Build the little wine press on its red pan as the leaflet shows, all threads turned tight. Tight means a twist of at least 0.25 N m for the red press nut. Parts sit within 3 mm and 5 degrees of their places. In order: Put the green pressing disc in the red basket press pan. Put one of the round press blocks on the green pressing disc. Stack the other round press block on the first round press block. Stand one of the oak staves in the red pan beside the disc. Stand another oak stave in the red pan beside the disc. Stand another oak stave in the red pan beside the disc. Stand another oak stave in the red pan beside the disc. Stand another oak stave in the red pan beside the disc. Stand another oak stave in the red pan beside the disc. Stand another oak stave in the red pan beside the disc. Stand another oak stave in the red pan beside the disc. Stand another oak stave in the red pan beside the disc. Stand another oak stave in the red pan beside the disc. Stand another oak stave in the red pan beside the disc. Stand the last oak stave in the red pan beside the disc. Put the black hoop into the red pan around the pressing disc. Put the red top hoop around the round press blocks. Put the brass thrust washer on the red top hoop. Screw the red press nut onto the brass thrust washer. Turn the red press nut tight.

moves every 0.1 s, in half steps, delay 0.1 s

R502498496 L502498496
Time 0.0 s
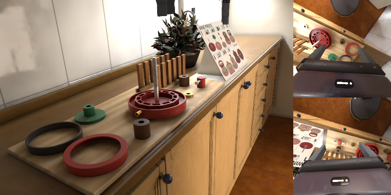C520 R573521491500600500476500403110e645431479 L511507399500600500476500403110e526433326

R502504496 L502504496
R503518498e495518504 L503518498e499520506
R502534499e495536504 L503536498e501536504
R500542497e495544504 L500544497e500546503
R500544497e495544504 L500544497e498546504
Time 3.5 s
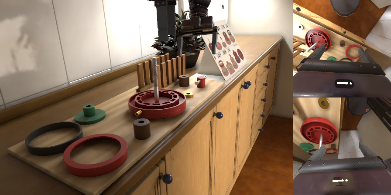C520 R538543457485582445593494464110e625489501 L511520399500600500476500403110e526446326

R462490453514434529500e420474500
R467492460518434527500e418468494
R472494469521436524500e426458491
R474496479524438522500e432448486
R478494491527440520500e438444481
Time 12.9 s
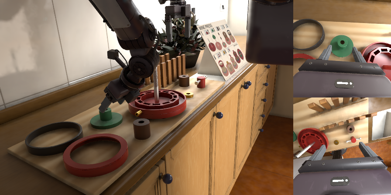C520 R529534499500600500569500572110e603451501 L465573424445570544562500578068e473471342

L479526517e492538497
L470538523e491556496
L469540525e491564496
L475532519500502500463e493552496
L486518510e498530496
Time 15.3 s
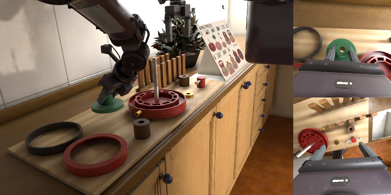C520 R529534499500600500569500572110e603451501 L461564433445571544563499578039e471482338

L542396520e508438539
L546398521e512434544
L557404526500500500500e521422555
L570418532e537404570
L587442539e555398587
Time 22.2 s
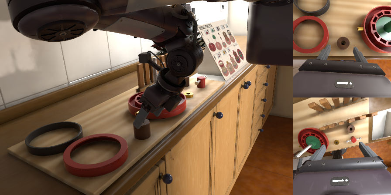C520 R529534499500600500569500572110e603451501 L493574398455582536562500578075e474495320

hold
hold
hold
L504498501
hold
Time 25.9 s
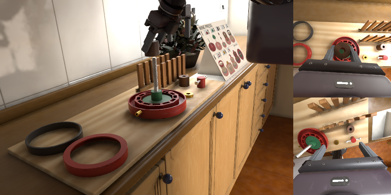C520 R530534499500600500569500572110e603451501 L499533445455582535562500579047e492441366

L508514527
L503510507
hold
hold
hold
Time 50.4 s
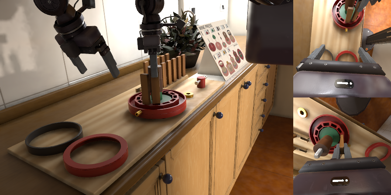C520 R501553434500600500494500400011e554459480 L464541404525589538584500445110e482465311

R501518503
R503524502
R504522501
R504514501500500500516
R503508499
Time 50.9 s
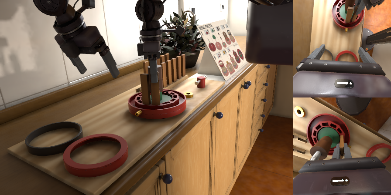C520 R501559434500600500494500400011e553462480 L464541405525589538584500445110e482465311

R503506499
hold
hold
hold
hold
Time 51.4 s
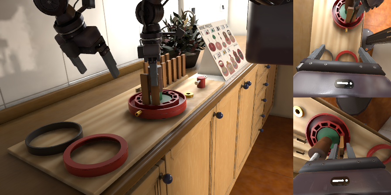C520 R501560434500600501494501400027e552463480 L464541404525589538584500445110e482465311

R504498501
hold
hold
R503470499
R502438504500498500500
R493412522500488500500e525448495
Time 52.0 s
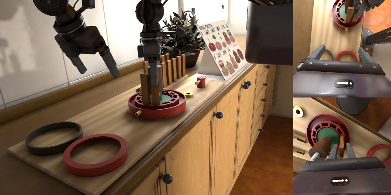C520 R501557434500600500494500400027e553462480 L464541404525589538584500445110e482465311

R482396541500476500505e535424483
R475392560500468500500e538424475
R471406572500462500500e532444478
R477450593500458500500e522472495
R487496614500456500500e516494513
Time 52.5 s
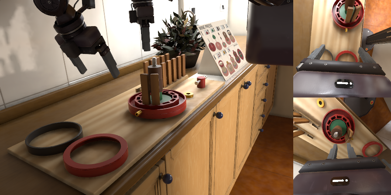C520 R495531446500600500517500402032e563445477 L464541404525589538584500445110e482465311

R496530622500458500500e511512524
R500548623500460500500
R504554620500460500500e498538535
R505552616502460501500e495550540
R505552616502462501500e490554534
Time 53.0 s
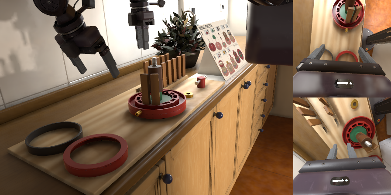C520 R493539479500600499554499416032e567448484 L464541405525589538584500445110e482465311

R501552614502462501500e486554524
R502546602502464501500e482554519
R503538586500470500500e481552514
R502526562500480500500e484542506
R503518538502486501500e486528500
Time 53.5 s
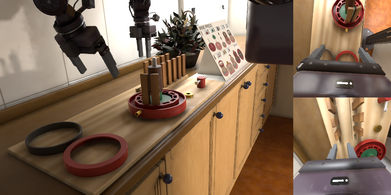C520 R493552508500600500579499438032e565462492 L464541405525589538584500445110e482465310

R503506517502492501500
hold
hold
hold
R503500499
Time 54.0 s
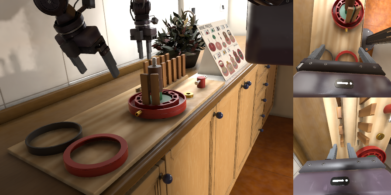C520 R493554513500600500583500444032e564464492 L464541404525589538584500445110e482465310

hold
hold
R504500498
hold
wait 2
R504518501
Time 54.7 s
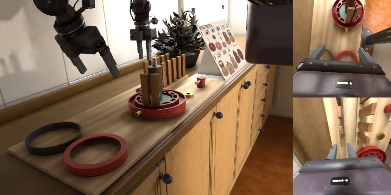C520 R493555513500600500583500444032e564465492 L464541405525589538584500445110e482465310

R504538501
R504544501e488540507
R504540501500500500474
R504530501
R503514499
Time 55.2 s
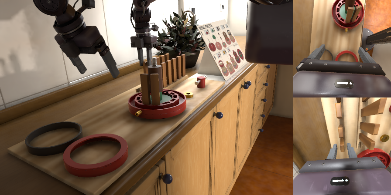C520 R493563513500600500583500444032e563471494 L464541405525589538584500445110e482465310

R504504498
hold
hold
hold
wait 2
R504472501
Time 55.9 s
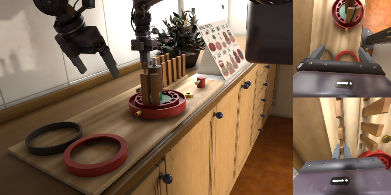C520 R493566513500600500583500444011e563472494 L464541405525589538584500445110e482465310

R503444495500498500500
R500432467500486500500
R497438436500472500500
R493462409500458500500
R492488392500450500500
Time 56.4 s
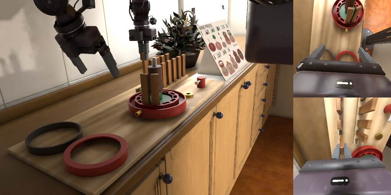C520 R492553506500600500588500453011e564464493 L464541405525589538584500445110e482465310

R490500388500448500500
R489500387500448500500e473482465
R489498387498446499500
R491498386498446499500
R490498388499448502500
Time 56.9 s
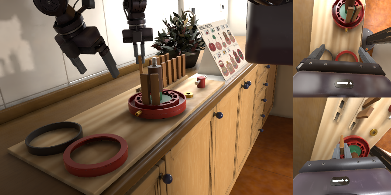C520 R488551473501600500600499507011e558458483 L464541404525589538584500445110e482465310

R492498392499450502500
R496500404500458500500
R503502420500468500500
R508506441499482502500
R513510463
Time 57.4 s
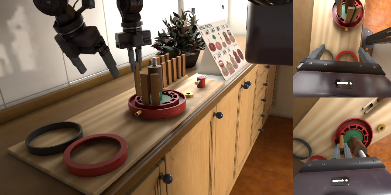C520 R486552446500600501590500544011e552457474 L464541404525589538584500445110e482465311

R510508485
hold
hold
R504498501
hold
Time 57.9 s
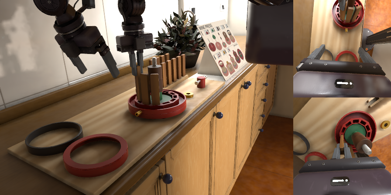C520 R487553443500600500589500545011e551458474 L464541405525589538584500445110e482465311

R504502501
R503508502
R503518502
R503524502e490510493
R504522501
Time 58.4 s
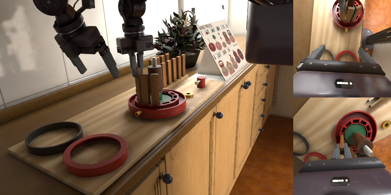C520 R487556443500600500589500545011e551459475 L464541404525589538584500445110e482465311

R503514499500500500516
R504510501
R504506501
hold
hold
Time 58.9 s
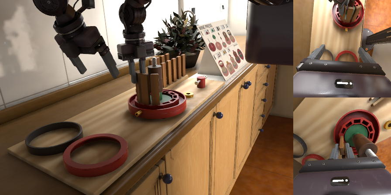C520 R487560443500600500589500545027e550460474 L464541404525589538584500445110e482465311

hold
hold
hold
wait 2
R503496502
hold
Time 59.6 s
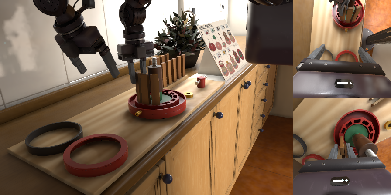C520 R487560443500600500589500545027e550460474 L464541404525589538584500445110e482465311

hold
hold
R503468499
R501438506500504500505
R488426540500518500500
R478432577500536500500
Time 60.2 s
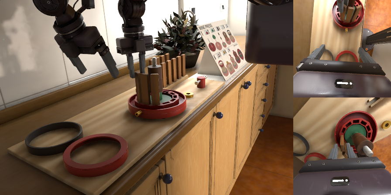C520 R487553444500600501590500544027e551457474 L464541404525589538584500445110e482465311

R494458604500552500500
R519488616500560500500
R550512617500562500500e549512564
R573526611500558500500e562516570
R583530603500556500500e567522569
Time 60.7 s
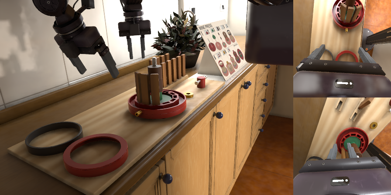C520 R489545471500600500600500497032e561456485 L464541405525589538584500445110e482465311

R582530597500554500500e567524559
R568526586500548500500
R556522571500540500500
R541516551501530498500
R527510532501518498500
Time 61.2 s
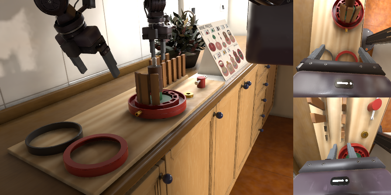C520 R508553496500600500587500451032e580462501 L464541405525589538584500445110e482465310

R513502516500508500500
hold
hold
hold
R503500499
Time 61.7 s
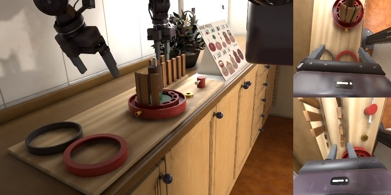C520 R512554501500600500583500444032e583463503 L464541405525589538584500445110e482465310

hold
hold
R502500497
hold
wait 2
R503518499
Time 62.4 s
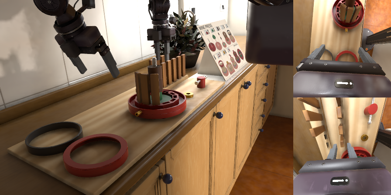C520 R512555500500600500583500444032e583463503 L464541405525589538584500445110e482465310

R503536499
R502544501
R503540499502500501474
R503528499
R504514501
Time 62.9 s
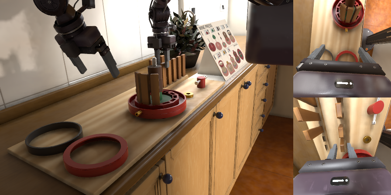C520 R511563500500600500583500444032e581467503 L464541405525589538584500445110e482465310

R503504499
hold
hold
R503500499
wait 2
R503474499e497482493
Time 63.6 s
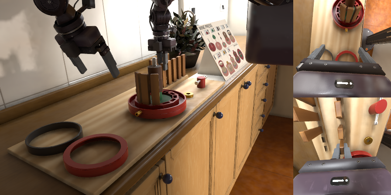C520 R512565500500600500583500444011e581468504 L464541405525589538584500445110e482465310

R503448495500502500500
R504434472500508500500
R509436443500514500500
R510458416500518500500
R512486398498522499500e481492490
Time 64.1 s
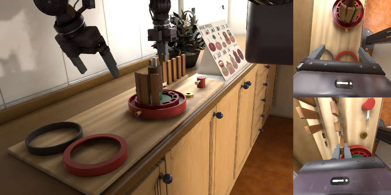C520 R512552492499600501578501438011e583462502 L464541405525589538584500445110e482465310

R511500392498526499500e473480480
R511500392500526500500e468482476
R512498391500526500500e463494480
R512498391498526499500e457502479
R509500393497526501500e451490465
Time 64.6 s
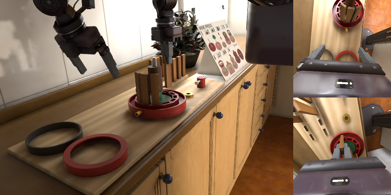C520 R515551465500600501563501422011e577459498 L464541404525589538584500445110e482465311

R502500396499524502500e448482456
R491498408500520500500e444490454
R482502426498516499500e446506459
R476508453497510501500e458510470
R479512477
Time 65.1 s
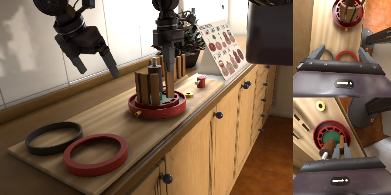C520 R513552439501600500546500411011e563456487 L464541404525589538584500445110e482465311

R490508493
hold
hold
hold
hold
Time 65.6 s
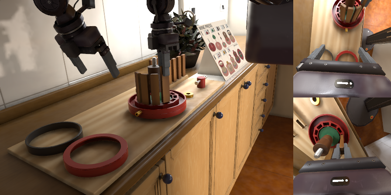C520 R509553436500600500545500411011e559458485 L464541405525589538584500445110e482465311

hold
hold
R503498502
hold
hold
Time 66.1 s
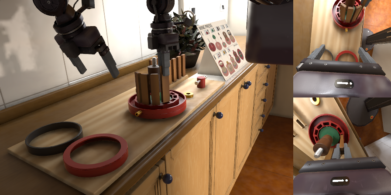C520 R509553436500600500545500411011e559457485 L464541404525589538584500445110e482465311

R503498499
hold
R503500499
R504506501
R506514502
R503522502
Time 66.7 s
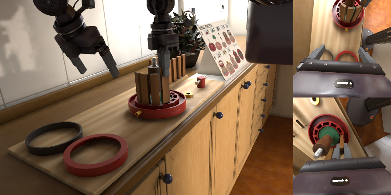C520 R509554436500600500545500411011e559458485 L464541404525589538584500445110e482465311

R504524501
R503518499
R503512499500500500516
R504508501
hold
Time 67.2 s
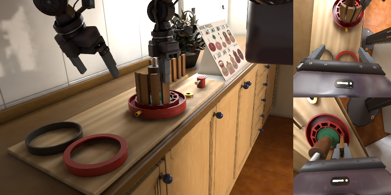C520 R509559436500600500545500411011e558461485 L464541404525589538584500445110e482465311

hold
R502500501
hold
hold
hold
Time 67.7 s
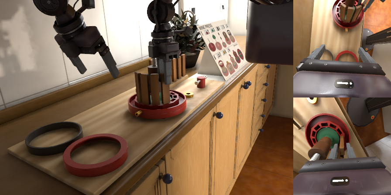C520 R509560436500600500545500411027e557461485 L464541404525589538584500445110e482465311

hold
R504470501
R508440503
R524420514500494500500e538456508
R539418531500486500505e561444514
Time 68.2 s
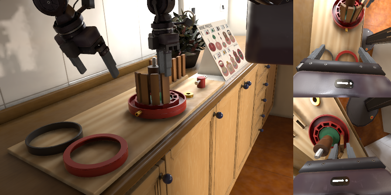C520 R510551436500600500545500411027e560458485 L464541404525589538584500445110e482465311

R523452570500482500500e561464524
R496496608500482500500e545494530
R478516627500482500500
R476520630501480498500
R478520624501480498500
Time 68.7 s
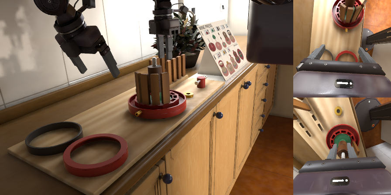C520 R511545461500600499560499420032e574451492 L464541405525589538584500445110e482465311

R480518621502480501500
R480516624502482501500e501510506
R479516625502482501500e491520506
R479516625502480501500e481530507
R479520623502480501500e472540506
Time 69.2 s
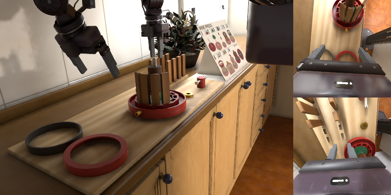C520 R504551499501600500575499433032e576457497 L464541404525589538584500445110e482465310

R479518611502482501500e467540500
R484514593502486501500
R489508567502490501500
R494504542502492501500
R498500521
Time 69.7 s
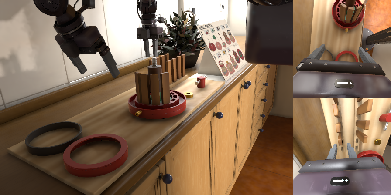C520 R500554521500600500582500443032e570463496 L464541405525589538584500445110e482465310

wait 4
R504500498
hold
R504500498
R504500498
hold
hold
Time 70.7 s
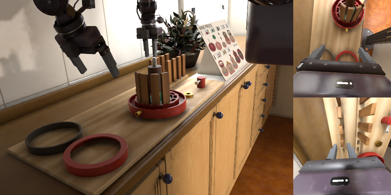C520 R500555523500600501583500444032e568464495 L464541405525589538584500445110e482465310

R504518498
R504538498e488536507
R506544499e489546509
R504540501499500502474
R503528499
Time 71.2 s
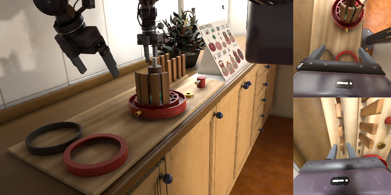C520 R500562523500600500583500443032e568470497 L464541405525589538584500445110e482465310

R504514498500500500500
R504504498
hold
hold
hold
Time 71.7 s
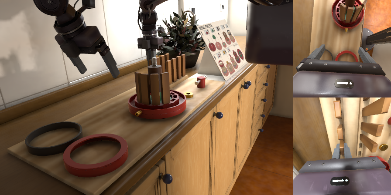C520 R500566523500600500583500444011e568472498 L464541404525589538584500445110e482465310

hold
hold
R503472499
R502444494500498500500
R496430466500492500500
R492438432500486500500
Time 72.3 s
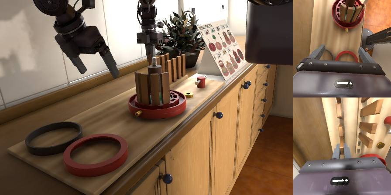C520 R499558522500600500583500445011e569469497 L464541405525589538584500445110e482465310

R487462407500480500500
R482488392500476500500
R481498387500474500500e472488477
R480500386498472499500e468488472
R480498386498472499500e463494468
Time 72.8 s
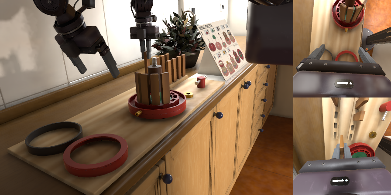C520 R493551491500600500594500466011e566462493 L464541405525589538584500445110e482465310

R481498387500474500500e461496465
R481498387500474500500e459496461
R482498390500474500500e457498457
R485500399499478502500e458502458
R488502413499484502500e465504462
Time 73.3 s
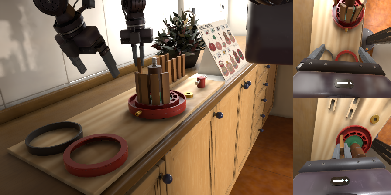C520 R487551461500600501599500490011e556460483 L464541404525589538584500445110e482465310

R493508438500490500500
R497512462
R501508484
hold
R504498501
